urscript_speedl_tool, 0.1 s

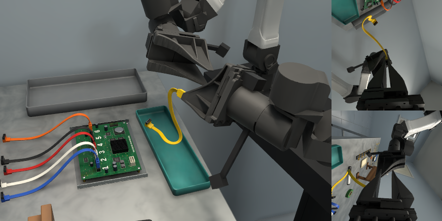R 84 341 618, 23 8 -97, 23 -97 -3, 29. L 51 362 567, -67 -6 74, -66 -40 -63, 5. Camera 548, 2 56 83, 100 -3 0

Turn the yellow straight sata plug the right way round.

speedl(in_tool([0.005, -0.001, 0.002, 0.00, 0.00, 0.00]), a=5) # right
rq_move(159) # right
speedl(in_tool([-0.023, 0.006, -0.033, 0.24, -0.26, -0.78]), a=5) # left
rq_move(253) # left
